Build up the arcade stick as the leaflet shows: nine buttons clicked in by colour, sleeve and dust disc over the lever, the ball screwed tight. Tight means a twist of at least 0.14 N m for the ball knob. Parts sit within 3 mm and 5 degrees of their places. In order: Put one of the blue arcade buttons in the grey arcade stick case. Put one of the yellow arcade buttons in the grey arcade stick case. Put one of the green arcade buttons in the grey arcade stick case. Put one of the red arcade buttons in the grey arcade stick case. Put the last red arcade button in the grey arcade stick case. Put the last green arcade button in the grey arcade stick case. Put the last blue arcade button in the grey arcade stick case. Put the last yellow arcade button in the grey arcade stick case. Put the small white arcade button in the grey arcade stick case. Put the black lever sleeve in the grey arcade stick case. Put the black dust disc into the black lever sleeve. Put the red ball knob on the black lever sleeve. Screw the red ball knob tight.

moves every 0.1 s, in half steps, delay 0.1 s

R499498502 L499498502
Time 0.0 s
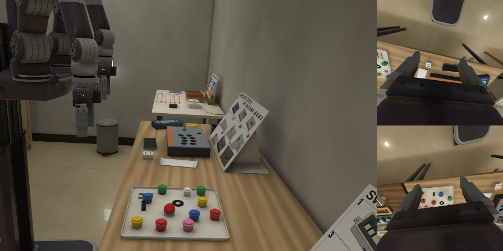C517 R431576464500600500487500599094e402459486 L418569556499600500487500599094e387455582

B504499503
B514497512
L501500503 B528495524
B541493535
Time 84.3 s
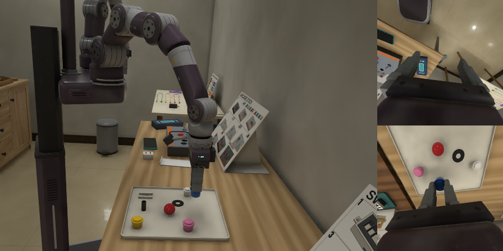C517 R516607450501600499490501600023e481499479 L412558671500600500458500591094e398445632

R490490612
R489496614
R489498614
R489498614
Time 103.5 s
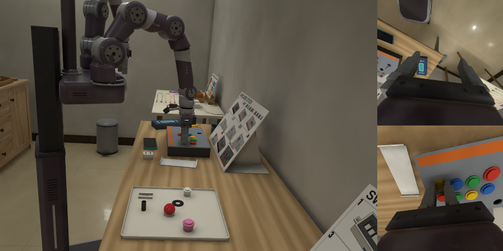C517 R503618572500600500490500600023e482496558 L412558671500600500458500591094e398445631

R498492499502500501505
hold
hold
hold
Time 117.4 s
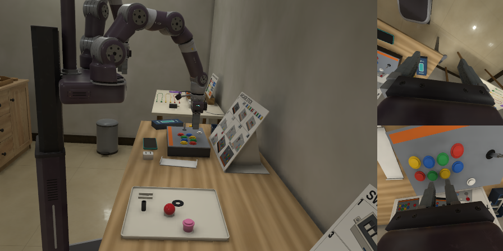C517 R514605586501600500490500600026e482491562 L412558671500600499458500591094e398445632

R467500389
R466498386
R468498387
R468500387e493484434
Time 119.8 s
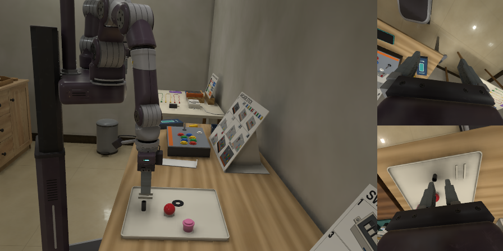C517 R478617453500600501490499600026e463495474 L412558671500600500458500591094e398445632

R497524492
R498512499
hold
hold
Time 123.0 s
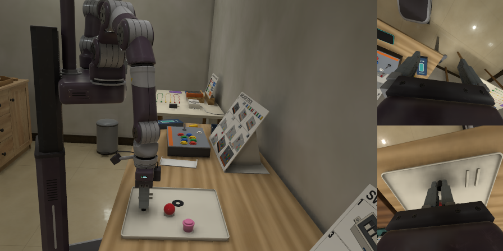C517 R478627450500600500491500600013e464505471 L412558671500600500458500591094e398445632

R499450502
R501430507
R502416526
R507418548
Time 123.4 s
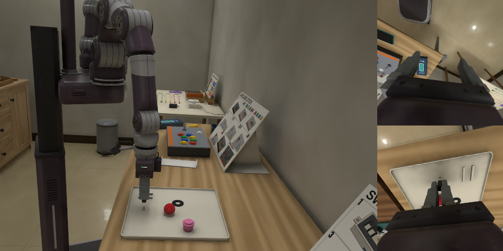C517 R478618450500600499491501600013e463497473 L412558671500600500458500591094e398445632

R510440577
R514466599
R516484609
R516492614
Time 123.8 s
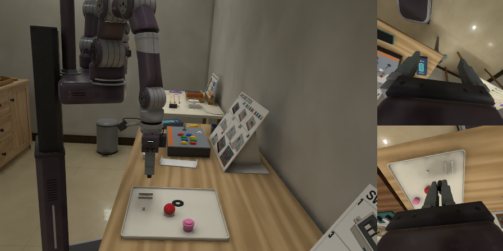C517 R480605465500600499491501600013e464483485 L412558671500600500458500591094e398445632

R516496614
R515496616
R516496614
R516496614
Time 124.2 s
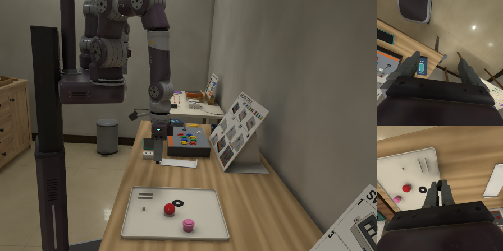C517 R483604488500600499491501600013e469479498 L412558671500600500458500591094e398445632

R516498614
R515498616
R515498616e512498582
R516496614e507500582
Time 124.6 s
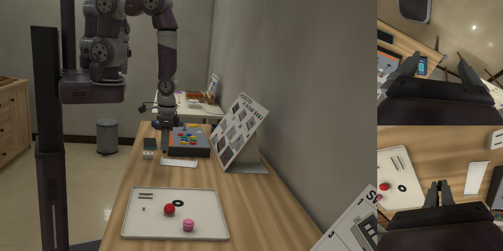C517 R487603512500600499491501600013e474478515 L412558671500600500458500591094e398445632

R515496616e502500584
R513496615
R513498615
R513498615
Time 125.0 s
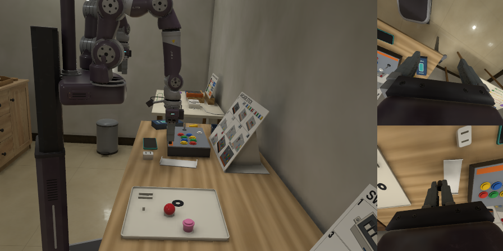C517 R490602535500600498491502600013e474478533 L412558671500600500458500591094e398446631

R516496614
R515496611
R516496614
R516498614
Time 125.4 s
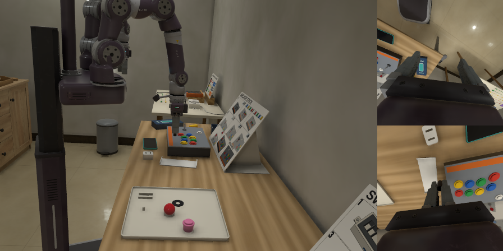C517 R494602559500600498491502600013e473479548 L412558671500600500458500591094e398446631

R514496613
R514496613
R515496611
R516498609
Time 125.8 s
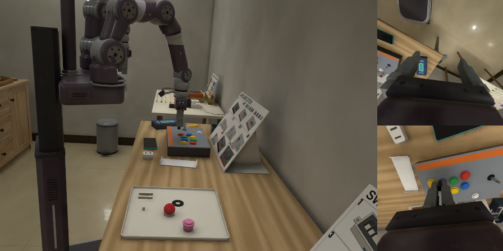C517 R497601583500600498491502600013e472483561 L412558671500600500458500591094e398446631

R515496611
R514496608
R514496601
R513498590
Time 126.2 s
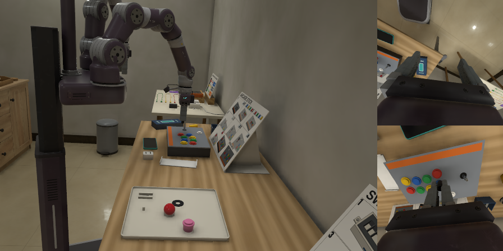C517 R500601606500600499491501600013e472490573 L412558672500600500458500591094e398446631

R509502570503498499500
R505508547
R503514524
R502516510
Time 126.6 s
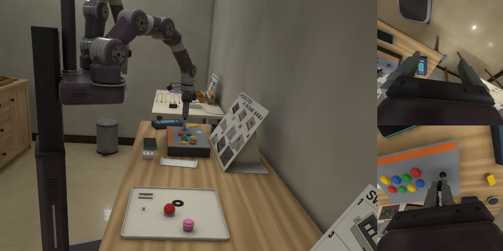C517 R502601622500600499490501600013e472498580 L412558672500600500458500591094e398446631

R499512502
hold
hold
R499498497
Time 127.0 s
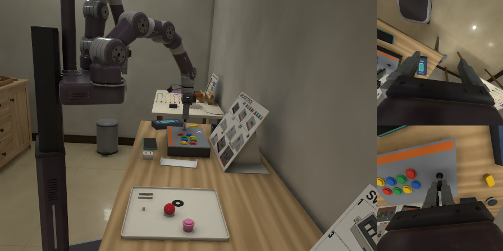C517 R502604623500600500490500600013e472500582 L412558672500600500458500591094e398446631

hold
hold
R500498496
hold
R498498495
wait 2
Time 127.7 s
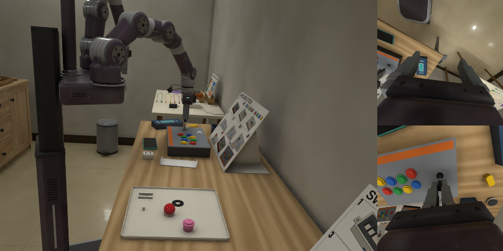C517 R502604623500600500490500600013e472500581 L412558672500600500458500591094e398446631

hold
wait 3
R499504497 Le503492511
R499512497
R498516499
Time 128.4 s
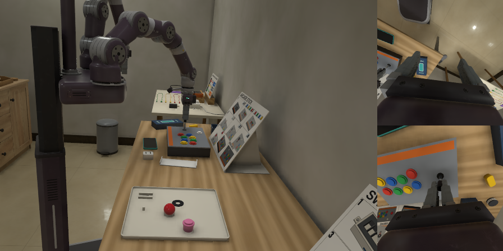C517 R502604623500600499490501600013e473500582 L412558672500600499458500591094e398445632

R497520496
R499518497
R499520497
R499526497
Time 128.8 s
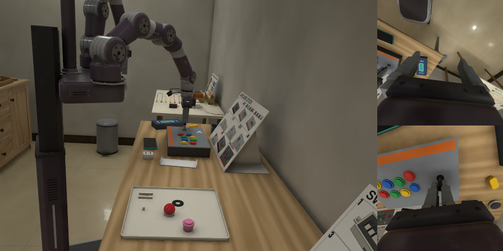C517 R502609623500600500490500600013e473503582 L412558672500600500458500591094e398445632

R499530497
R499524497
R499514497
R499506497
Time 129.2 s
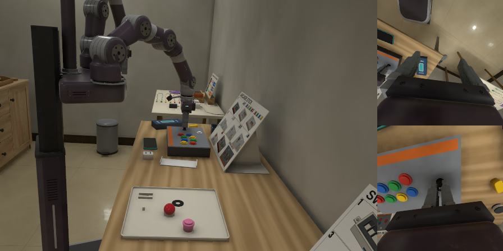C517 R502615623500600499490501600013e474508583 L412558672500600500458500591094e398445632

hold
hold
hold
R499500497500500500513
hold
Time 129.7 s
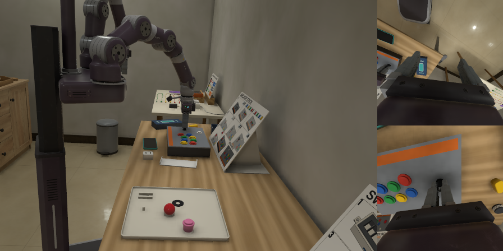C517 R502615623500600500490500600013e474509583 L412558672500600500458500591094e398445632

L499498497
hold
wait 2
R499486497
R499472497
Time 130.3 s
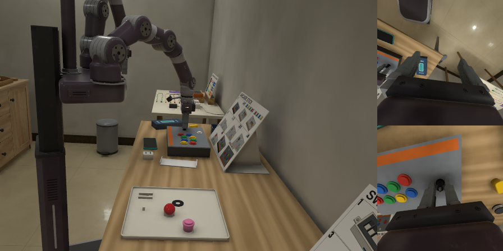C517 R502615623500600500490500600026e474509583 L412558672500600500458500591094e398445632

R498452495
R499440488500500500521
R499448466
R500468439
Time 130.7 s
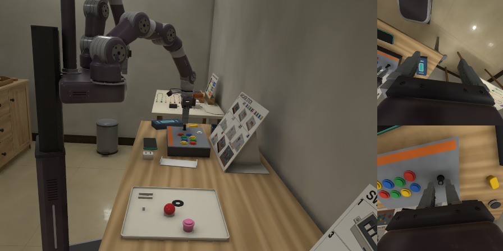C517 R502607622500600500490500600044e473501582 L412558672500600499458500591094e398445632

R500486412
R498496394499498502500
R498500385
R497500382
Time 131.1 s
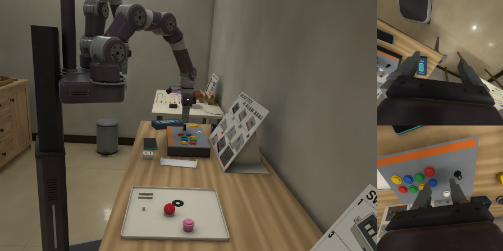C517 R502603606500600500490500599047e474491573 L412558672500600499458501591094e398445632

R497500382498498499500
R497502382
R500502381498498499500
R499502383
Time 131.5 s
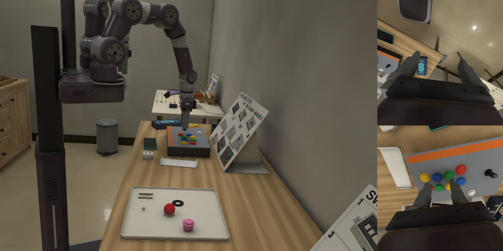C517 R502603581500600501489499599047e476485560 L412558672500600499458501591094e398445632

R498502380497498501500
R498502380
R498500380498498499500
R499500383498498499500
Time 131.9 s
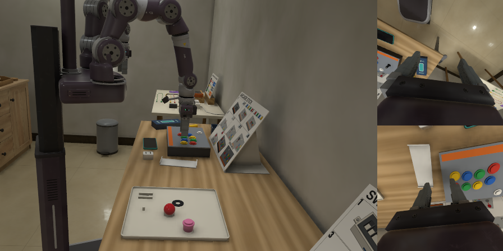C517 R503604557500600501487499599047e480482546 L412558672500600499458501591094e398445632

R499502383
R499502383497498501500
R498502380
R498502380498498499500
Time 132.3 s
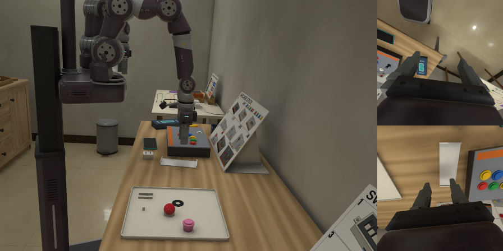C517 R503604533500600501486499599047e482481529 L412558671500600499458501591094e398445632

R500502381
R499502383
R497506382497498501500
R498512380
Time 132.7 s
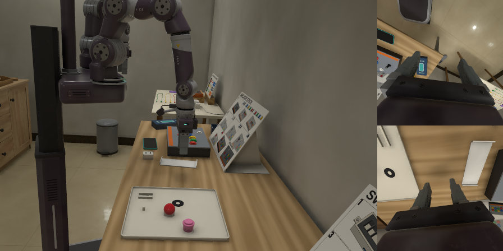C517 R503605508500600502485498599047e481482512 L412558671500600500458500591094e398445632

R499520383496498500500
R498528385496498500500
R498536389
R497540395
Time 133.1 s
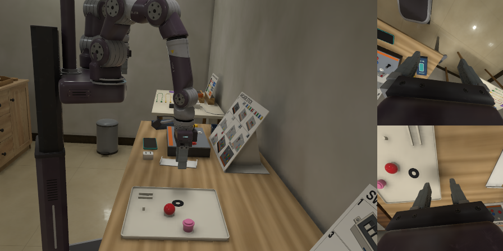C517 R503609484500600501483499599047e480487496 L412558671500600500458500591094e398445632

R499540414
R498540434498498499500
R499542457
R500544478
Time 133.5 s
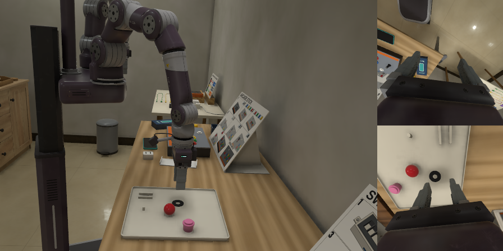C517 R503618466500600501483499598047e479498484 L412558671500600500458500591094e398445632

R499540493
R498530499
R500514500
R497504501
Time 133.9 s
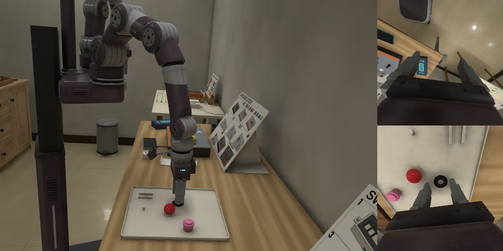C517 R503626463500600501482499598047e481506481 L412558671500600500458500591094e398445632

hold
hold
R499498502
hold
R501498503
